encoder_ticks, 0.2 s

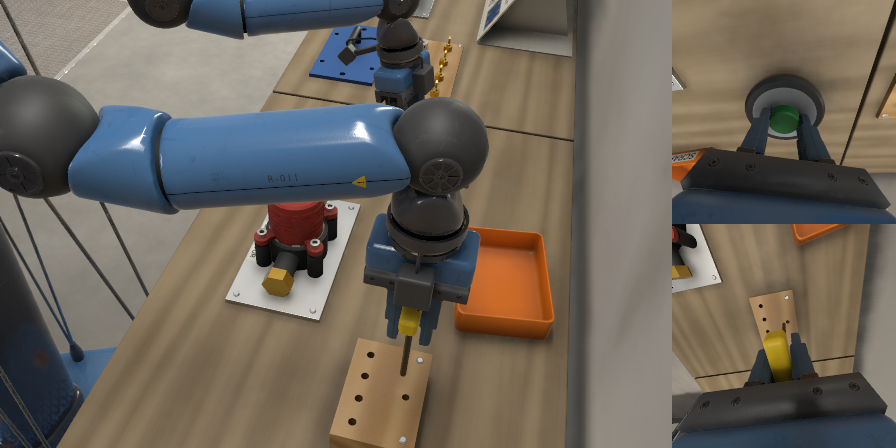R joints -17 36 63 0 -99 101, 618 -50 163, 0 0 -100, 99 11 -1, 22. L joints 30 10 82 8 -83 -42, 489 412 51, 21 -5 -98, 21 98 0, 39. Torso joints 831. Base. Camera 692 -474 711, -25 67 -70, 93 36 2
1852,2460,2760,2046,920,3198,22,2387,2160,2985,2144,1103,1565,39,831,0,0,2048

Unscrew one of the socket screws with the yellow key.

1818,2427,2821,2046,893,3232,0,2387,2159,2983,2144,1105,1565,66,831,0,0,2048
